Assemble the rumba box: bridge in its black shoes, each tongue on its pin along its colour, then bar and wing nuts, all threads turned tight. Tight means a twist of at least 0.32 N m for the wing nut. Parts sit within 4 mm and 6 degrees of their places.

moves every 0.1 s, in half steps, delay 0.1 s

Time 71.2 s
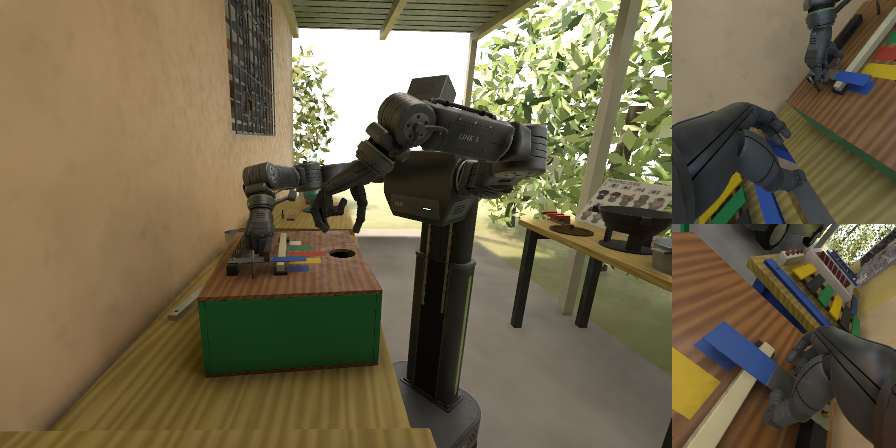C515 R460568434502600505515505401024t513514590i513565591m505537562r492533555l482533550e475530526 L501537389500600501599500486041t513488604i520434605m506435605r492466555l482468550e589505417

R509448598500502500500
R514458626
R514468641500502500500
R516472646498502499500
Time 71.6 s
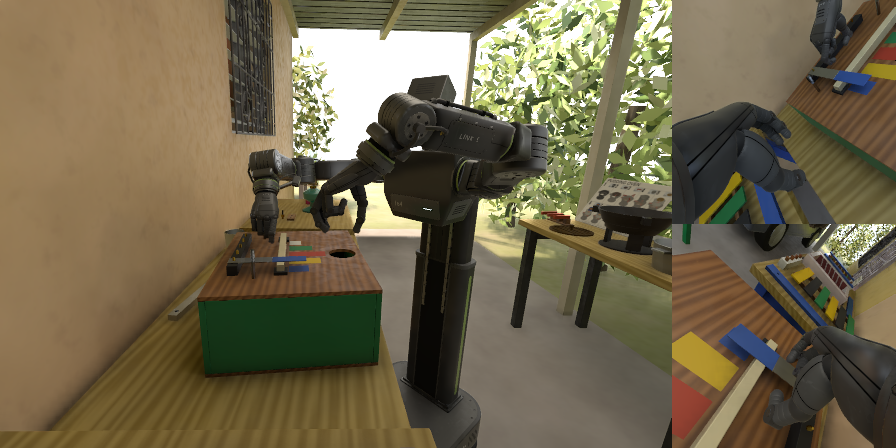C515 R461560449501600505514505401024t513514590i513565591m505537562r492533555l482533550e466528545 L501537389500600501599500486041t513488604i520434605m506435605r492466555l482468550e589505417

R517474647498504499500
R517474647e485494640
R517474647
R517474647501502498500
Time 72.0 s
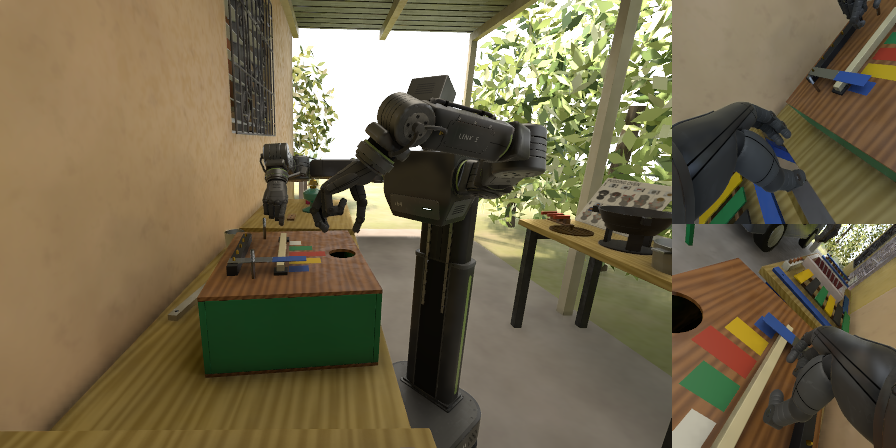C515 R463556472500600503512503401024t513514590i513565591m505537562r492533555l482533550e463527569 L501537389500600501599500486041t513488604i520434605m506435605r492466555l482468550e589505417

R517478647501504498500
R517484647
R517496647
R517510647500502500500
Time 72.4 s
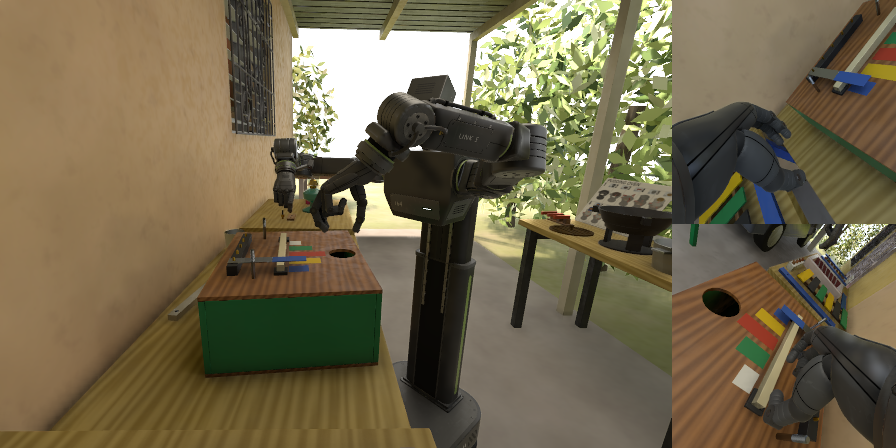C515 R465553493501600503510503401024t513514590i513565591m505537562r492533555l482533550e465527586 L501537389500600501599500486041t513488604i520434605m506435605r492466555l482468550e589505417

R517526645
R517540640500504500500
R517552636
R515562632
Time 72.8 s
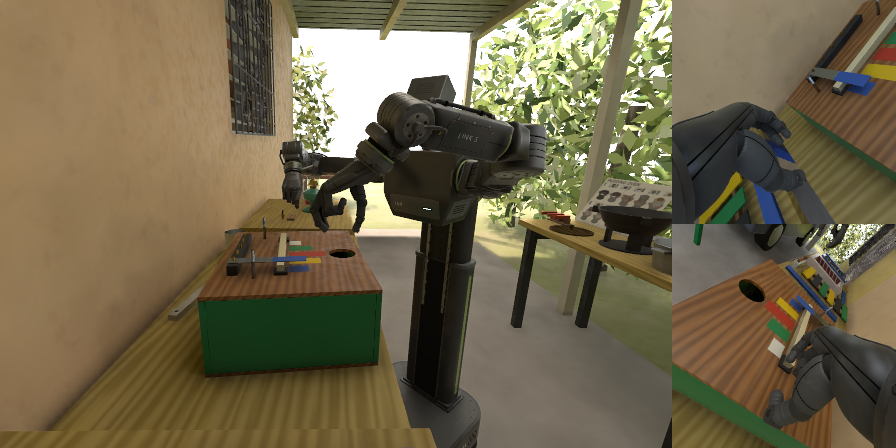C515 R468557519500600502508502400024t513514590i513565591m505537562r492533555l482533550e479527615 L501537389500600501599500486041t513488604i520434605m506435605r492466555l482468550e589505417

R515572628500502500500
R516578623
R515580620500504500500e605480578
R515582620
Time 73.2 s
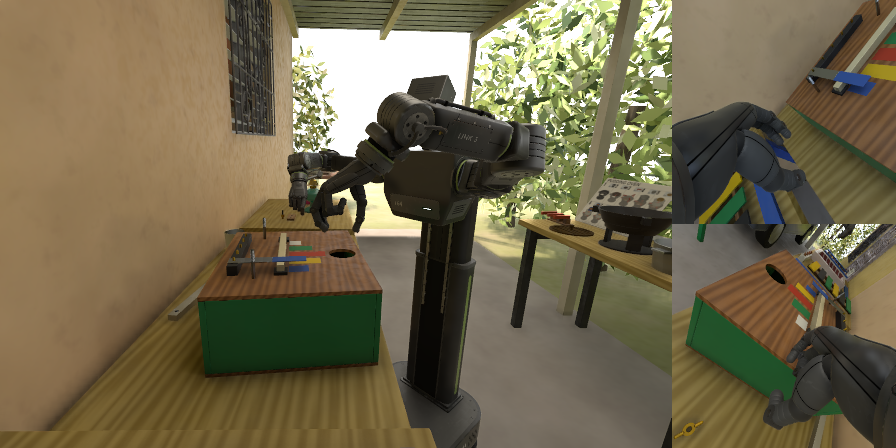C515 R470569539500600501507501400024t513514590i513565591m505537562r492533555l482533550e497523631 L501537389500600501599500486041t513488604i520434605m506435605r492466555l482468550e589505418

R516584619
R514586618500502500500
R514584618500502500500
R514584618500504500500
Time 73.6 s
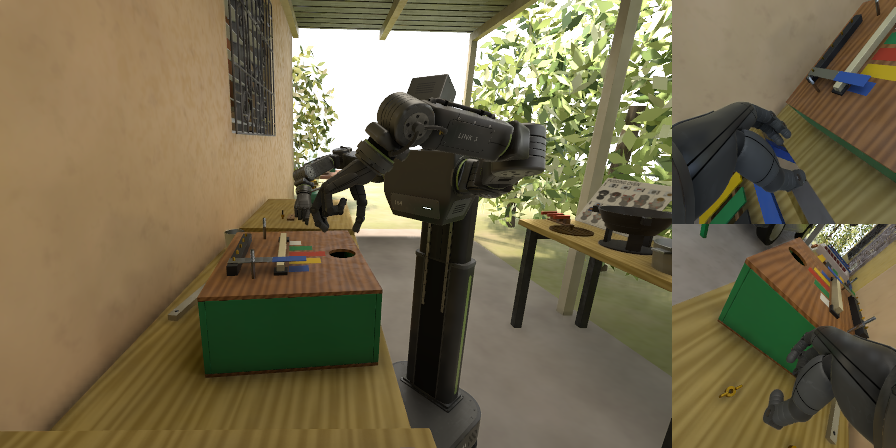C515 R472583558500600501506501400024t513514590i513565591m505537562r492533555l482533550e512520639 L501537389500600500599500486041t513488604i520434605m506435605r492466555l482468550e589505417

R516584619
R515584616
R514584610501502503500
R514584599
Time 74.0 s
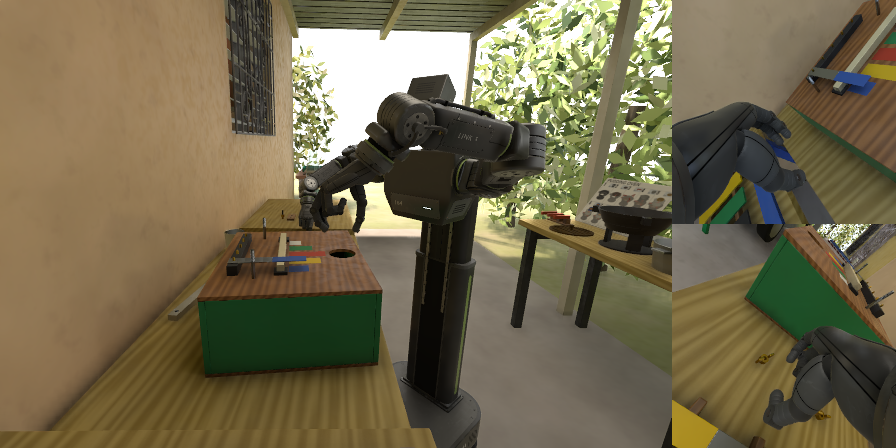C515 R474595575501600500504500400024t513514590i513565591m505537562r492533555l482533550e520520642 L501537389500600500599500486041t513488604i520434605m506435605r492466555l482468550e589505417

R511582576
R509576556
R506564534
R503550518
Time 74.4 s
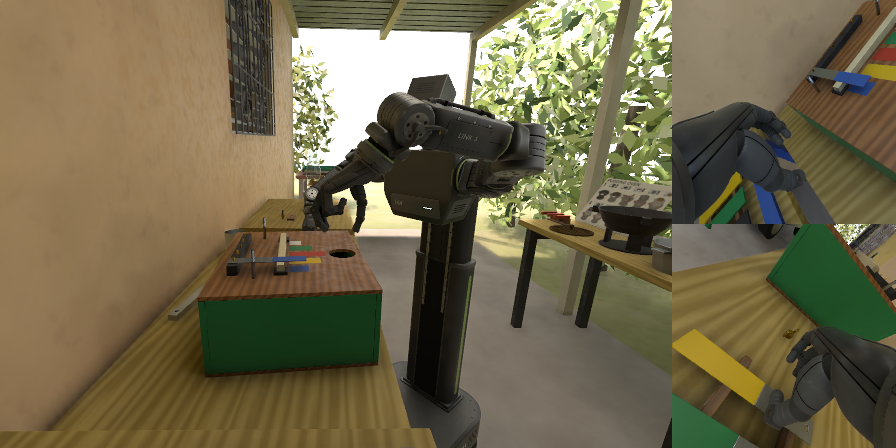C515 R476610589500600500503500400024t513514590i513565591m505537562r492533555l482533550e523524643 L501537390500600500599500486041t513488604i520434605m506435605r492466555l482468550e589505417

R503530506
hold
R503504499
hold
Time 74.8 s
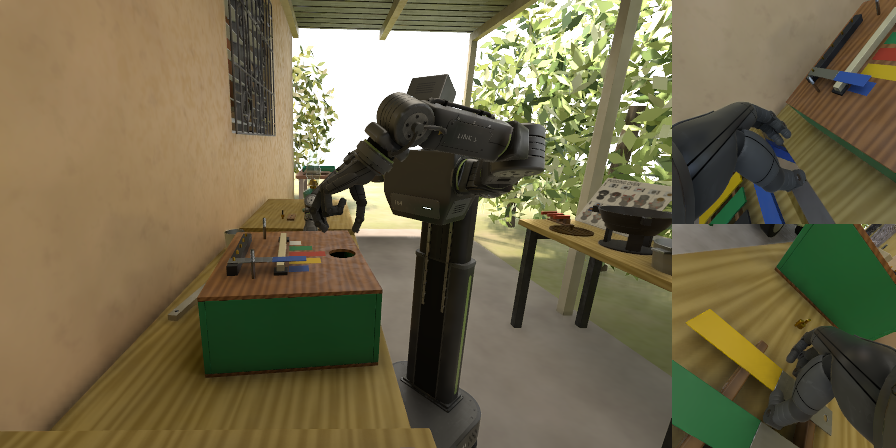C515 R476615591500600500504500400024t513514590i513565591m505537562r492533555l482533550e522526643 L501537390500600500599500486041t513488604i520434605m506435605r492466555l482468550e589505417

hold
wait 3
R502498497
hold
R502498497
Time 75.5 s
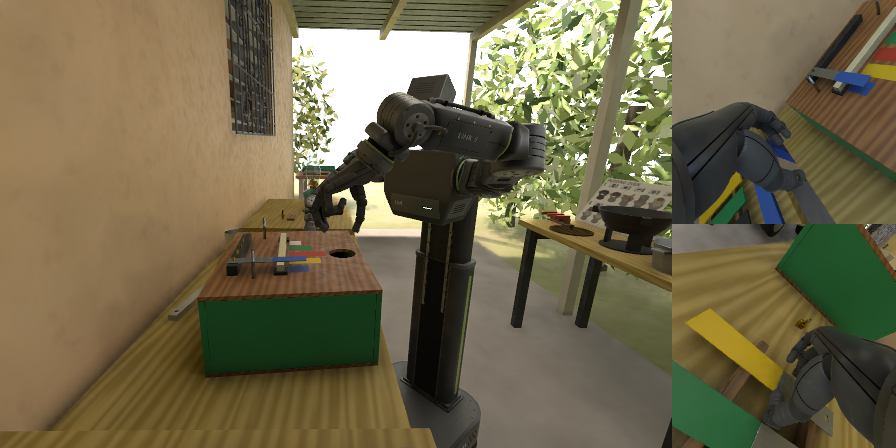C515 R476616590500600500504500400024t513514590i513565591m505537562r492533555l482533550e522526643 L501537390500600500599500486041t513488604i520434605m506435605r492466555l482468550e589505417

hold
hold
R507502500498502499500
R510506499
R509510501
